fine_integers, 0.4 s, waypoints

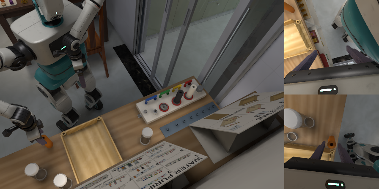R 310 -402 129, 0 0 -100, -91 41 0, 55. L 241 -39 228, 0 0 -100, -84 54 -1, 128. Base. Camera 862 -425 1164, -25 46 -85, 80 60 9
31042,-40217,12863,17052,-26378,-40,5500,24142,-3914,22820,-15133,27502,-84,12800,0,0,0

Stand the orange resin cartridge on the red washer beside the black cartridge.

30986,-40204,8818,17064,-26403,6,5500,24146,-3918,22818,-15133,27502,-80,12800,3,0,0
